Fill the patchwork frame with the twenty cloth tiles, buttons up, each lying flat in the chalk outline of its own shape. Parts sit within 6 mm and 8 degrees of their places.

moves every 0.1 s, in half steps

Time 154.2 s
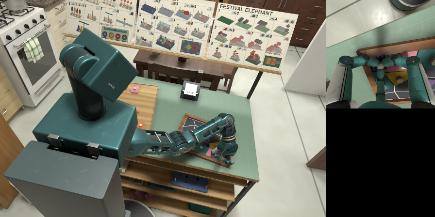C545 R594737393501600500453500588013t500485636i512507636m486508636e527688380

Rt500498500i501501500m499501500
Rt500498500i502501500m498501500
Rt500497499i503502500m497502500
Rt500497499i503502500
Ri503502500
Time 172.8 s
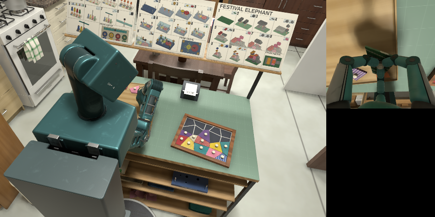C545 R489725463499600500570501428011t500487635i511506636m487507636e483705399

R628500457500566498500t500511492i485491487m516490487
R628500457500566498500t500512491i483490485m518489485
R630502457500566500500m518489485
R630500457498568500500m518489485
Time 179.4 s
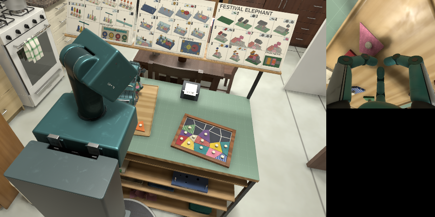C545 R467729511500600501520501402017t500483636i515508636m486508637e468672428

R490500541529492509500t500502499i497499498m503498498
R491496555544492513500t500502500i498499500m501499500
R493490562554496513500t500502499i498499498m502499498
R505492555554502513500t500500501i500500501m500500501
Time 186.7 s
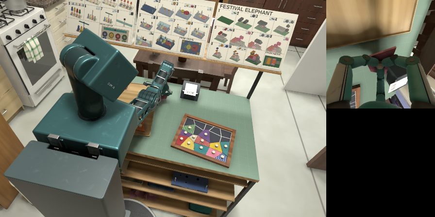C545 R517722496517590541556457571011t500486636i511506636m487507636e493668424

R586498477495420460500m519490484
R581500464484420463500
R575502452475422467500
R570504439465422473500
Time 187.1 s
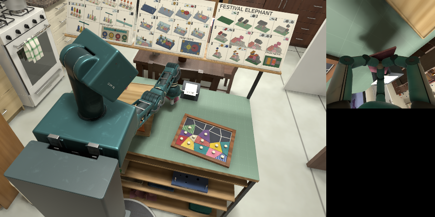C545 R534722488514591539499461592011t500486636i511506636m487507636e497668422

R570506424458424479500
R566508407451428490500
R562514396449432500500m520490484
R558522397455436506500
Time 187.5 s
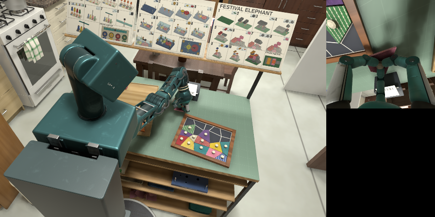C545 R547724468504599512450492586011t500486636i511506636m487507636e502669419

R554528406466440506500m520490484
R549530432481448504500t500514490m520490484
R546526455489454502500m520490483
R530524478496472499500m520490483
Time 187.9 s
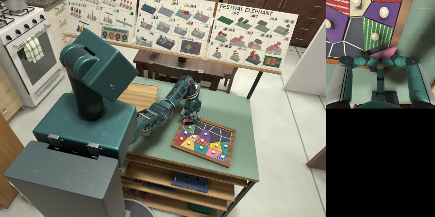C545 R557730455499600500423500564011t500486636i511506636m487507636e506678412

R512522493500488500500m520490483
R501514502t500512492i485492488m518491486
R500506502500500498500t500510494i489494492m515493489
Rm515493489
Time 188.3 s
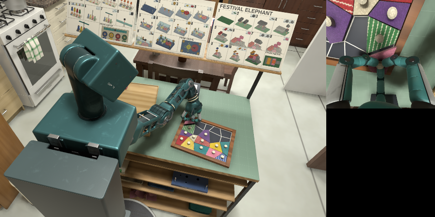C545 R557732454500600500422500562011t500486636i511506636m487507636e507679411

Rm515493489
Rm515493489
Rm515493489
Rm515494489
Rm515494489
Ri489494492m515494489
Ri489494492m516494489
Ri489494492m516494489
R498506500i489494492m516494489
R499512498500498502500i489494492m516494489
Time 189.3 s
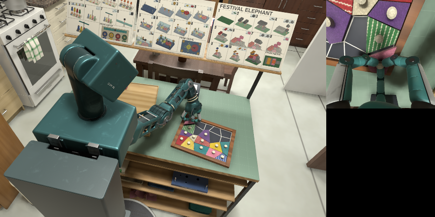C545 R557733454500600500422500562011t500486636i511506636m487507636e506680411

R499516498i489494492m516494489
R500514500i489495492m516494489
R500514500i489495492m516494489
R500512500t500508495i491496494m512495492
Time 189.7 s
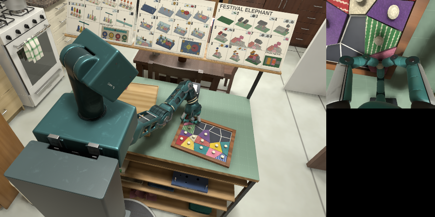C545 R557736454499600500421499562011t500486636i511506636m487507636e506680411

R500508500t500503498i497498498m505498497
Rt500499500i501500500m500500501
Rt500499500m499501500
Rt500498500i501501500m499501500
R500502500t500498499i502501499m498501499
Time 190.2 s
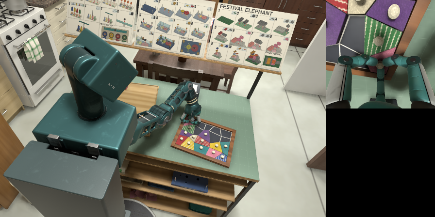C545 R557737454499600500421499562015t500484636i512507636m486508637e506680411

Rt500496499i503502499m497502499
hold
Rt500499500i502501500m497502500
Rm499501501
R500498500
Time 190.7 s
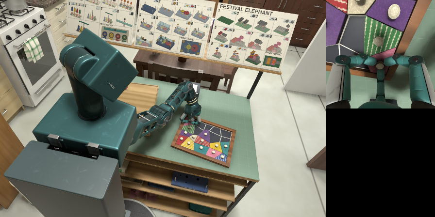C545 R557737454499600500421500562021t500480636i515509636m483510636e506680411

R500486500
R498472501t500497500i504502500m498501500
R483462504500506498500t500497501i504502501m498501500
R464460512503514497500t500497501i504502501
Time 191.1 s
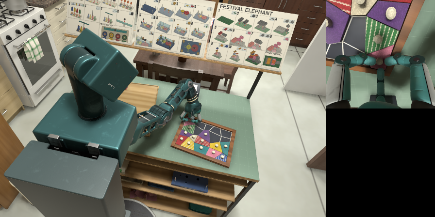C545 R557733454500600500422500562024t500480636i517510636m482510636e506681411

R444462534510518494500
R434462560517520490500
R428468585526520486500
R429474600532518485500
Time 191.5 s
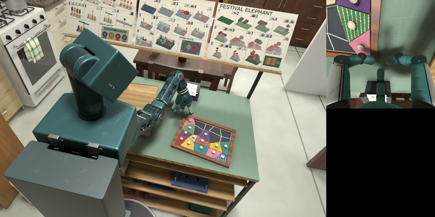C545 R543725466508599512432497573028t500478637i519511636m481511636e498681415

R422484603537520492500
R414490599537526501500
R406494591537530509500
R399494585535534517500
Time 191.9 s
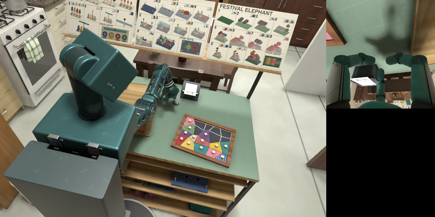C545 R526722487514593534445479581028t500478637i519511636m481511636e488679420

R393496577532538522500
R389496570530542528500
R383498558527546533500
R377498549522550536500
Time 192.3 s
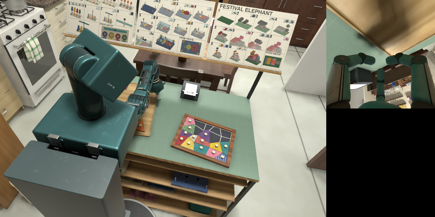C545 R506721501511587548471456585028t500478637i519511636m481511636e480675425

R374498535517552541500
R371500524510554544500
R370498512504554544500
R368500501498552543500
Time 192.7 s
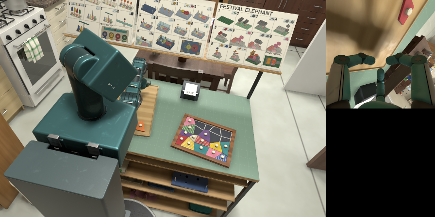C545 R476721508506584553524447581028t500478637i519511636m481511636e471674426

R369500487492550543500
R370502475484548541500
R375504464477544536500
R377504454472540530500
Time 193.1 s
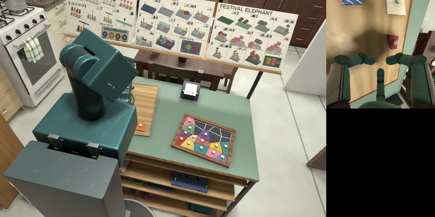C545 R449721503499590543562467571028t500478637i519511636m481511636e462676426

R382506445470534524500
R386510435465530516500
R395518423459522507500
R407524418457518500500
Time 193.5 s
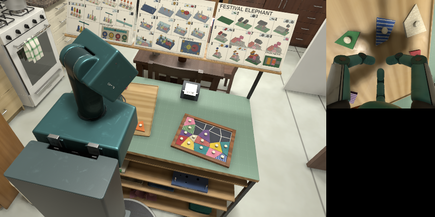C545 R426724489496598520579491560028t500478637i519511636m481511636e452678424

R419530433464516495500
R431530454472514495500
R450526478484512498500
R469522492494510501500
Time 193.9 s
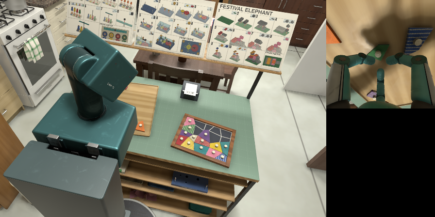C545 R411730478500600500585500553028t500478637i519511636m481511636e444674424

R486514499
R496504501
hold
hold
hold
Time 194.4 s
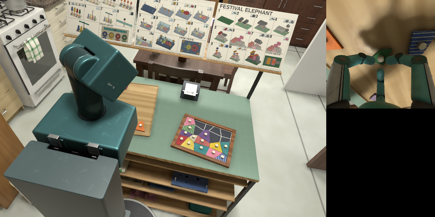C545 R409731478500600500586500550028t500478637i519511636m481511636e443674423

R500516502
R499532504500500498500
R499532504
R497520503t500504500i498499500m502499500
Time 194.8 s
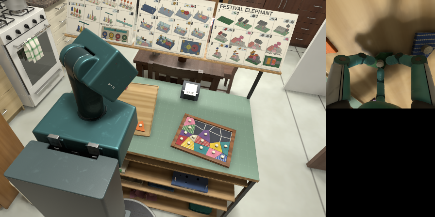C545 R409737479501600500586500550028t500478637i519511636m481511636e442672424

R500510502t500506500i496498500m504498500
Rt500506500
Rt500504500i496498500m504498500
R500500500t500504500i496497500m504497500
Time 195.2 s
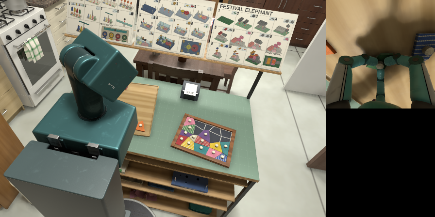C545 R409737479500600500586500551018t500484637i515509636m485509637e442671425

Rt500504500i496497500m504497500
Rt500499500i496497500m500500499
Ri496497500m499500499
Rt500503498i497498498m504498497
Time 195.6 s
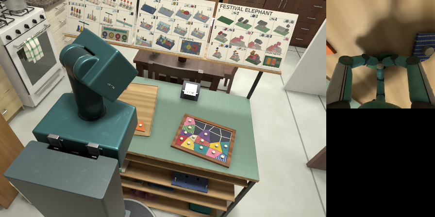C545 R409737479500600500586500551015t500484637i511507637m485509637e442671425

Rt500509495i491495493m512493493
R500498498t500512493i487493489m516491489
R500480500
R506460501m514492490
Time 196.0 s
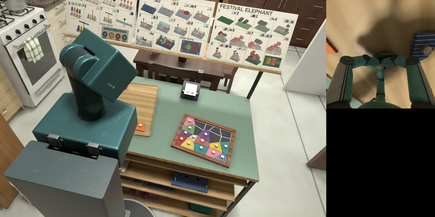C545 R409735479500600500586500551011t500486636i510506636m486508636e442672424

R531450501504492501500
R562452507510484502500
R586456537523484506500t500511492i487492488m516491488
R596462571537488507500t500512491i485491487m518490486
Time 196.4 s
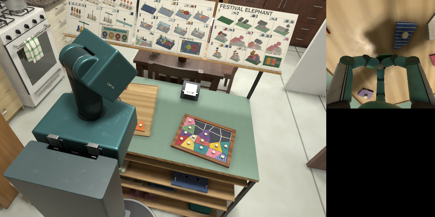C545 R422725484497599512582495558011t500486636i510506636m486508636e449677423

R605474583545486503500t500511492i486492488m517491487
R613482579542482496500t500509494i488493491m514492490
R619482570538476487500
R621478562536472480500m515492490
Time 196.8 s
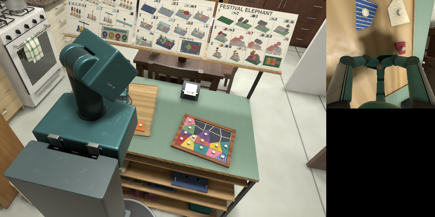C545 R442721499496593537574478564011t500486636i510506636m486508636e461678425

R625476555531468473500t500511493i487493489m516491488
R629478545526466467500t500510494i487493490m516492489
R634480534520460462500t500511492i486492488m517491487
R636482523515456456500t500513491i484491486m519490485
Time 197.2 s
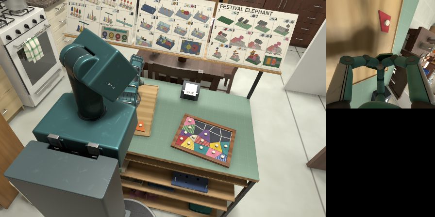C545 R469717509504584554549451572011t500486636i510506636m486508636e470674426

R638482509507452454500t500513490i483491485m520490484
R638482498501450453500m520490484
R636482483493450453500m520490484
R635482471487450452500
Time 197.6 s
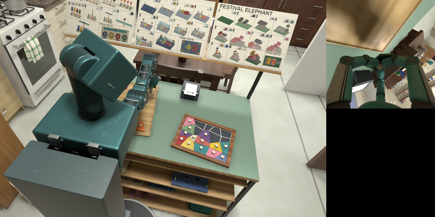C545 R501712508511581557498443582011t500487636i510506636m486508636e480670427

R632482458480452454500
R628484447477456459500
R622484437472460464500t500513491i483491486m520490484
R616486427467462467500i483491486m520490484
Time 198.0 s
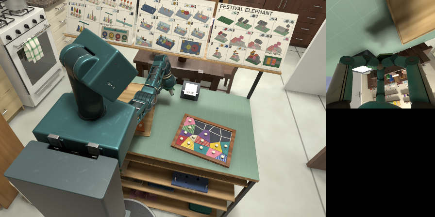C545 R525710498516586549462460583011t500487636i510506636m486508636e489670424

R610486418465466473500i483491486m520490484
R604486408464470479500i483491486m520490484
R598486402462474487500i483491486m520490484
R592486399462478495500i483491486m520490484
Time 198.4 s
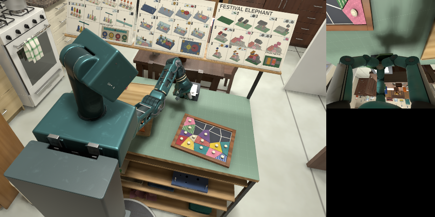C545 R549707477520594527438490578011t500487636i510506636m486508636e498673420

R589486394462480505500i483491486m520490484
R588484392464480514500i483491486m520490483
R589484394468478521500i483491486m520490483
R591482403474476524500i483491486m521490483
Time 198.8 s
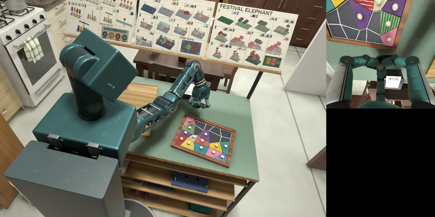C545 R565704457509599508428500570011t500487636i510506636m486508636e511669414

R591482429482474516500i483491486m521490483
R586482459490474508500i483491486m521490483
R566486481498478501500i483491486m521490483
R545490492500484500500i483491486m521491483
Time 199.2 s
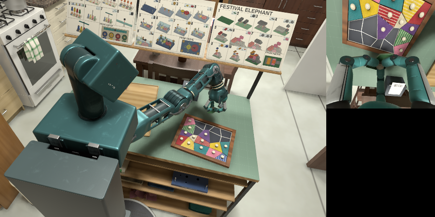C545 R583701446499600500416499555011t500487636i510506636m486508636e523655409

R523496499i483491486m521491483
R508498502500496498500t500512492i485492488m519492485
Rt500509494i488495491m516494488
R500500502500500498500i488495491m516494488
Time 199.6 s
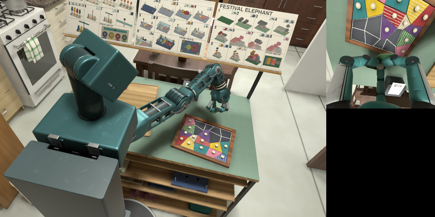C545 R585700446500600500415500552011t500486636i510506636m486508636e524652409

Ri488495491m516494488
R500500500i488495491m516494488
R500508500i488495491m516494488e500508500
R500522500i488495491m516494488e500520500
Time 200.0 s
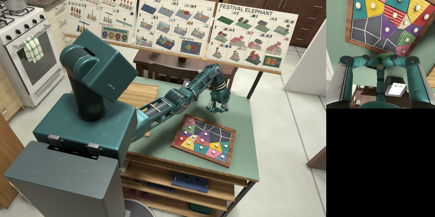C545 R585701446500600500415500553011t500486636i510506636m486508636e524653409

R500536500i488495491m516494488e500534500
R500548502i488495491m516494488e500544500
R500556500i488495491m517494488e500550500
R500548500i488495491m517494488e500546500
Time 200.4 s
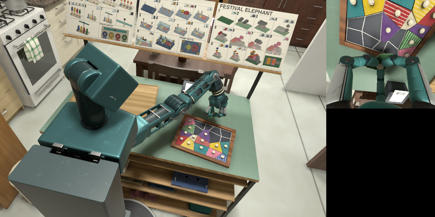C545 R585712446500600500415500553011t500486636i510506636m486508636e524661409

R500542500i488495492m517494488e500544500
R500540500i488495492m517494488e500544500
R500546500i488495492m517494488e500548500
R500546500i488495492m517494488e500548500
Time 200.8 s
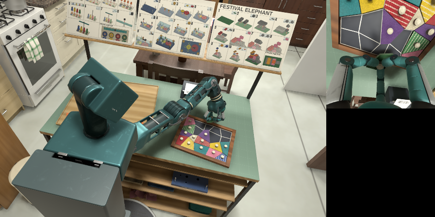C545 R585721446500600500415500553011t500486636i510506636m486508636e524671409

R500546500i488495492m517494488e500548500
R500546500i488495492m517494488e500546500
R500540500i488495492m517494488e500542500
R500526500i488495492m517494488e500534500
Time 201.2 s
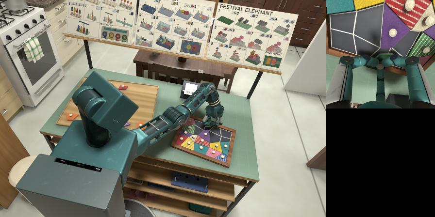C545 R585730446500600500415500553011t500486636i510506636m486508636e524680409

R500510500i488495492m517494488
Ri488495492m517494488
R498500500i488495492m517494488
Rt500509495i488495492m517494488
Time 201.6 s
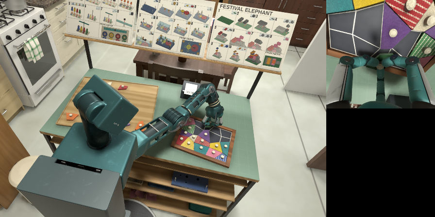C545 R585730446500600500415500553011t500486636i510506636m486508636e524682409

Ri488495491m517494487
R500502500i488495491m517494487
R498508500i488495491m517494487
R499514498i488495491m517495487
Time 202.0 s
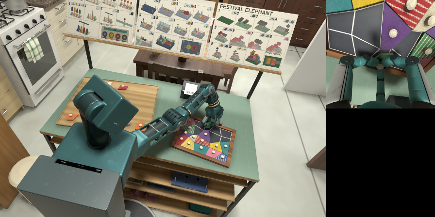C545 R585731446500600500415500553011t500486636i510506636m486508636e524683409

R499512498500498500500i488495491m517495487
R500506500i488495491m517495487
Ri488495491m517495487
Ri488495491m517495487
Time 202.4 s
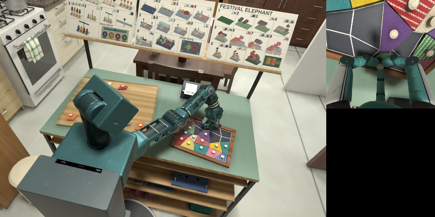C545 R585732446500600500415500552011t500486636i510506636m486508636e524685408

Ri488495491m517495487
Ri488495491m517495487
Ri488495491m517495487
Ri488495491m517495487
Ri488495491m517495487
Ri488495491m517495487
R498502500i488495491m517495487
R500506500i488495491m517495487
R500512498498500501500i488495491m517495487
R500516498i488495491m517495487
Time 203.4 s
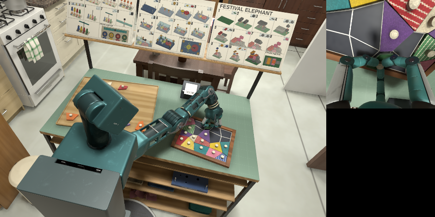C545 R585734445500600499415500552011t500486636i510506636m486508636e524684408

R500516500i488495491m517495487
R500516500i488495491m517495487
R500512500t500507496i490496494m513495491
R500508500t500502499i497499498m505498497
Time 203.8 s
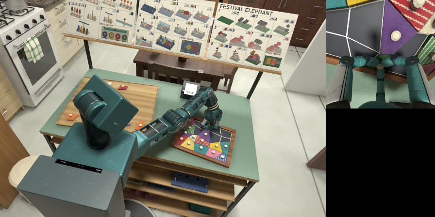C545 R585737445499600499415500552011t500486636i510506636m486508636e524685408

Rt500499500i501500500m499500500
Rt500499500
Rt500498500i501501500m499501500
Rt500498500i502501500m498501500
Rt500496500i503502500m497502500
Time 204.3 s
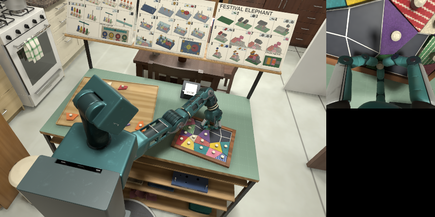C545 R585737445500600499415500552016t500483636i513507636m484509636e524685408

Rt500496500i504502500m496502500
Rt500496500i502501500
Ri502501500m497502500
R500500500t500498500
R500486500t500499500
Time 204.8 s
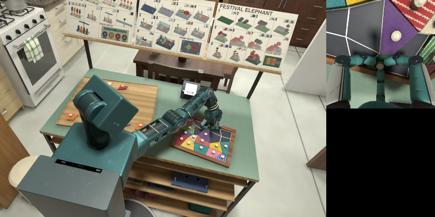C545 R585737445499600499415500552024t500479636i515509636m481511636e524685408

R498472501500498500500t500502501i500500501m501500501
R488464507502494499500t500504501m503498501
R470466513500488500500t500504500i499499500
R440468529500478500500m504498500
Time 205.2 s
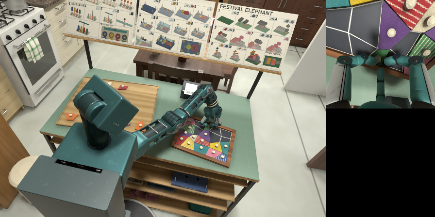C545 R583732446500600500413500550022t500482637i516509637m482511637e522688409

R412468541500466500500t500503498i494497497m505497497
R389476551500458500500t500501500i499500500m502499500
R379482557500454500500t500502499i497498498m503498498
R374492560500452502500t500499501i502501501m500500501
